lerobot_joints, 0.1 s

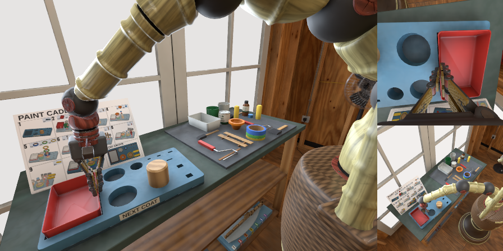R joints -65 46 20 62 4 48 47, 342 697 903, -1 9 -100, -27 96 9, 2. Torso joints 265. Base. Camera -153 516 1278, 89 -24 -38, -27 -96 -4
{"j1.pos": -64.8, "j2.pos": 46.3, "j3.pos": 19.5, "j4.pos": 61.8, "j5.pos": 3.9, "j6.pos": 47.9, "j7.pos": 46.8, "grip.pos": 1, "t1.pos": 265.0, "forward.pos": 0.0, "left.pos": 0.0, "turn_left.pos": 0.0}

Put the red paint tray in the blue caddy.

{"j1.pos": -64.8, "j2.pos": 46.4, "j3.pos": 19.5, "j4.pos": 61.7, "j5.pos": 3.9, "j6.pos": 48.1, "j7.pos": 46.8, "grip.pos": 9, "t1.pos": 265.0, "forward.pos": 0.0, "left.pos": 0.0, "turn_left.pos": 0.0}
